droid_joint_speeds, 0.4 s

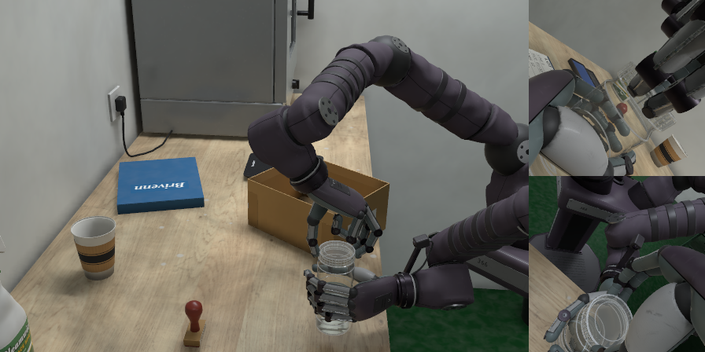R joints 27 43 51 77 -18 102 -115, 556 -221 1045, 0 -1 -100, -82 57 0, 56, tips 15 6 140, 24 76 140, 7 78 140, -9 36 58, -23 36 52. L joints -15 67 28 112 0 -76 47, 569 -263 978, 34 -94 0, -94 -34 0, 9, tips 15 -27 137, 21 -57 139, 4 -45 137, -12 -51 135, -28 -69 120. Torso joints 541. Camera 1234 427 1624, -56 -71 -43, -78 62 0

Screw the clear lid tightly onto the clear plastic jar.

[0.24, -0.35, -0.14, 0.31, 0.44, -0.81, 0.76, 0.64, 0.000, 0.000, 0.000, 0.000, 0.000, 0.000, 0.000, 0.000, 0.000, 0.000, 0.000, 0.000, 0.000, 0.000, 0.000, 0.00, 0.00, 0.00, 0.00, 0.00, 0.00, 0.00, 1.00, 0.000, 0.000, 0.000, 0.000, 0.000, 0.000, 0.000, 0.000, 0.000, 0.000, 0.000, 0.000, 0.000, 0.000, 0.000, 0.000]
